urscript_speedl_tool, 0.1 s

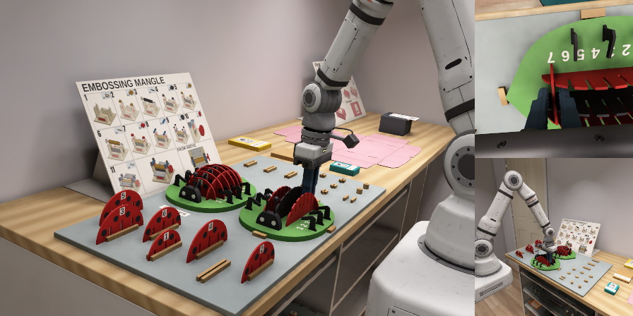R 205 396 1114, 0 100 -1, -54 -1 -84, 13. Base. Camera 459, 3 28 96, 100 -10 0

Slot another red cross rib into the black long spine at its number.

speedl(in_tool([0.000, 0.007, -0.125, 0.00, -0.02, 0.05]), a=5)
rq_move(225)
set_base([0.000, 0.000, 0.00])
